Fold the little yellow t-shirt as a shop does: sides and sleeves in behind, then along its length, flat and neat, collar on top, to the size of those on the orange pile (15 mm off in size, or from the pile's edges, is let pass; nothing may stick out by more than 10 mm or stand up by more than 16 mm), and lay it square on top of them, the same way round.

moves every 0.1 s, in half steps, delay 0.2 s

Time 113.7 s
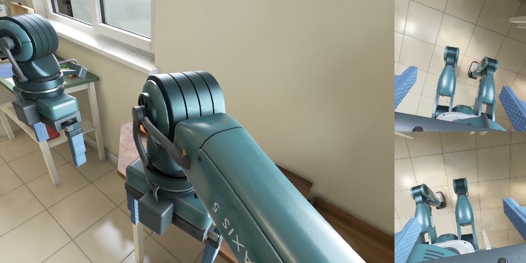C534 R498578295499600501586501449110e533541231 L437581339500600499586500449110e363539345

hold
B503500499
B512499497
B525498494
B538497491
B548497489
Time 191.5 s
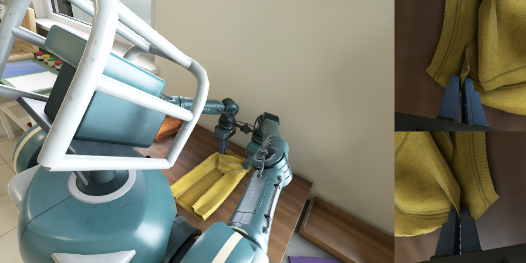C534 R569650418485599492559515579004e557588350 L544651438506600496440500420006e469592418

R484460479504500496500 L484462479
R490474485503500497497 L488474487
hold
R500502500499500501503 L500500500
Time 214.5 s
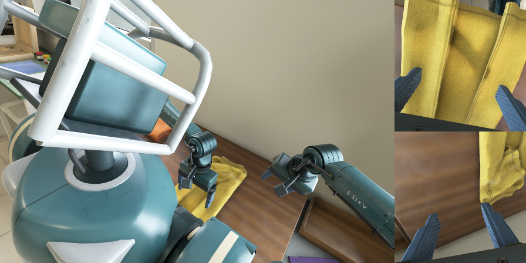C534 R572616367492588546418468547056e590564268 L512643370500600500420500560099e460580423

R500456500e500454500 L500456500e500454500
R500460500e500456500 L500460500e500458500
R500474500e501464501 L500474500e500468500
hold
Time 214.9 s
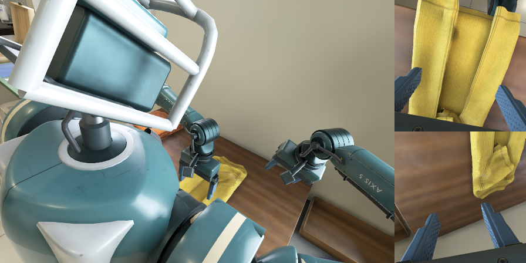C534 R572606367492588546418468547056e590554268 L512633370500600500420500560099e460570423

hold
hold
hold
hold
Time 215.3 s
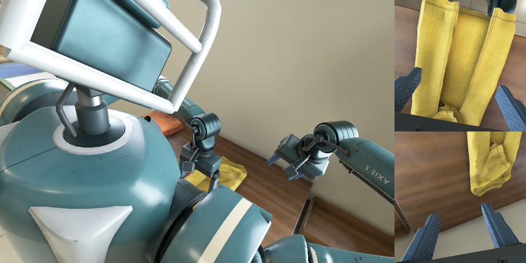C534 R572604367492588546418468547056e590552268 L512631370500600500420500560099e460568423

B498500500
B490500500
B477500500
B462500500
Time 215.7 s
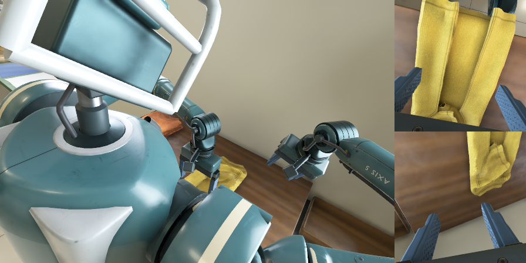C534 R571604367492588546418468547056e589552267 L512631369500600500420500560099e459568422

B449500501
B442500501
B438500501
B440500500
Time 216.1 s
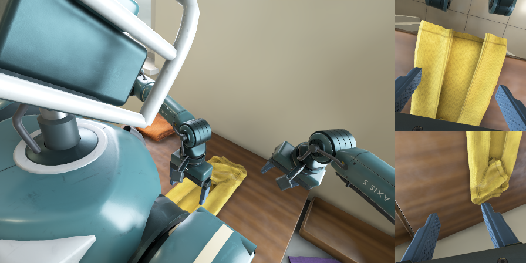C534 R561604354492588546418468547056e578552252 L501631356500600500420500560099e448568407

B444500500
B452500500
L501500501 B465500501
B479500501
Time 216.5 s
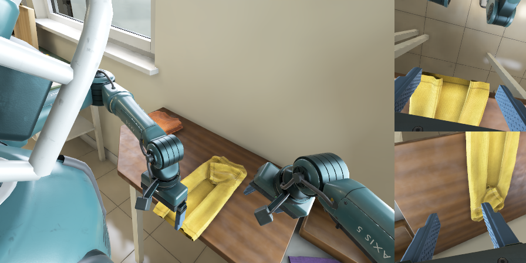C534 R546604334492588546417468547056e564552233 L486631336500600500420500560099e433568388

hold
hold
hold
hold
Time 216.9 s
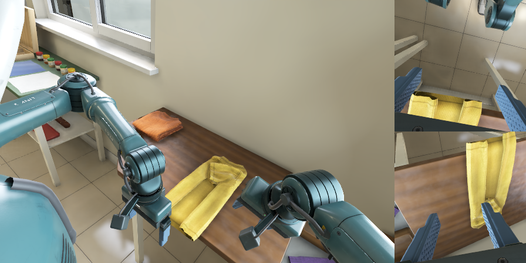C534 R541604328492588546417468546056e560552229 L482631330500600500420500559099e430568384

hold
hold
hold
hold
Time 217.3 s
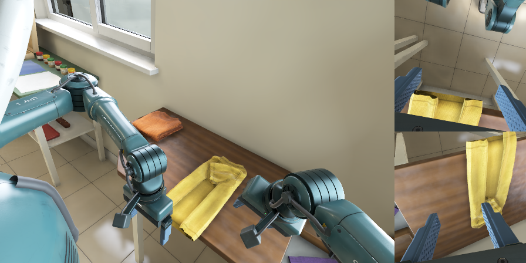C534 R542604328492588546417468546056e561552230 L482631331500600500420500559099e430568384

L500502497497500500500
L500504492494502500500
L501508483490504498500e499506501
Re500500500 L502510472486506496500e497502503
L502512463479506495500e494504503
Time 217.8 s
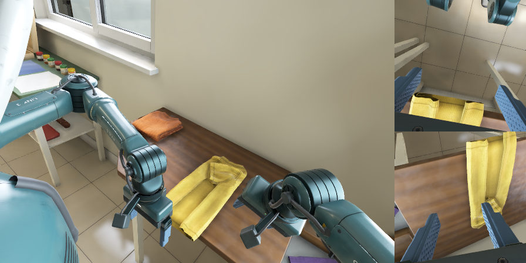C534 R541604328492588546417468546056e561551230 L482632329500600496420503560099e430569384

L501514456473508494500e493514504
L504512451471508491500e491512505
L503512444468508491500e491512505
L504508438464508489500e488518505
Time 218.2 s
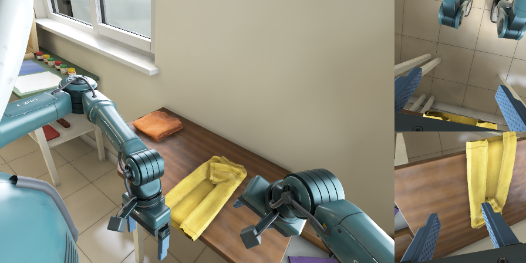C534 R541604328492588546417468546056e561552229 L482634320504598479424517563099e428571385

L507502432458508486500e488518505
Re500498500 L510498430456506483500e486522505
L514492431456502480500e484524506
L516480434453498478500e480520507
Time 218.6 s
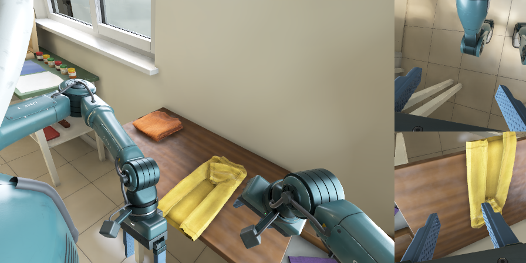C534 R541604328492588546417468547056e560553229 L484635306511587452430541558099e426575386

L519478437453494475500e481524506
L526468448453488472500e480526505
L531464459453482472500e477530504
L534460472455478471500e476526506
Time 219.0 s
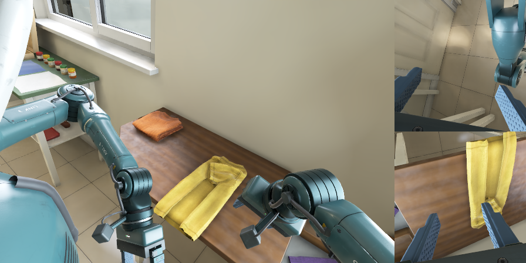C534 R541604328492588546417468546056e561552229 L488630293527563427438569537099e423580387

L539460487459472469500e479526503
L542462502463464471500e476530503
L543466521468458473500e477528502
L542472538470454473500e476530500
